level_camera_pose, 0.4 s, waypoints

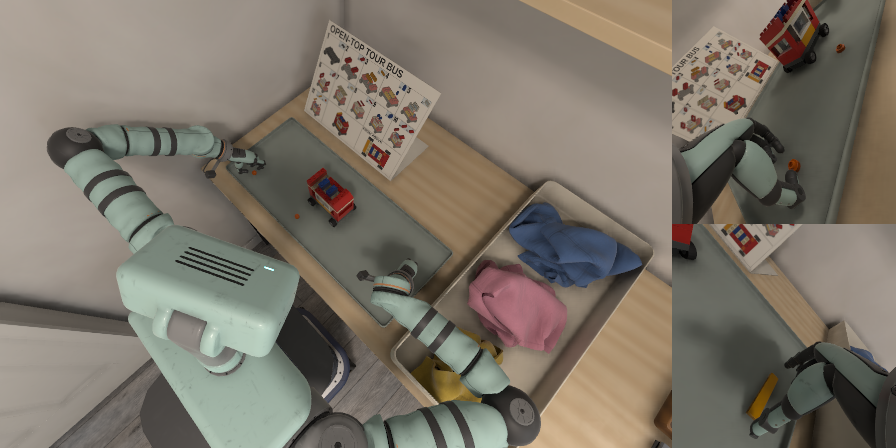R 142 857 205, 0 100 0, 68 0 73, 53, tips 13 -5 105, 13 84 105, 5 36 62. L -310 879 566, 3 100 1, -97 3 -24, 17, tips 13 -18 90, 14 -59 92, 5 -36 62. Base. Camera 897, -4 92 39, 100 4 0
R536714301500600500568500573053t500500500i500500500m500500500 L422720392503600501403503476017t500500500i500500500m500500500 B500500500

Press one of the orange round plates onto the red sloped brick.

Rt500501501 L423721392503600500403503476015t501497499m500500501
